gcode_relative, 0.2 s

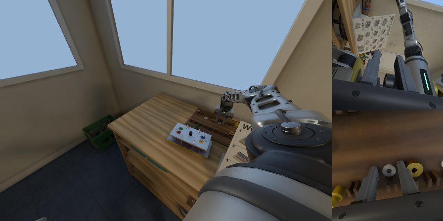R 286 -725 803, 2 -6 -100, 96 29 0, 32. L 302 102 1000, -32 -95 0, -1 0 100, 25. Base. Camera 105 -58 1326, 60 -54 -59, -67 -75 0

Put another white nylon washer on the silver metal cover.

T1 G91 G1 X0.6 Y-0.2 Z-0.8
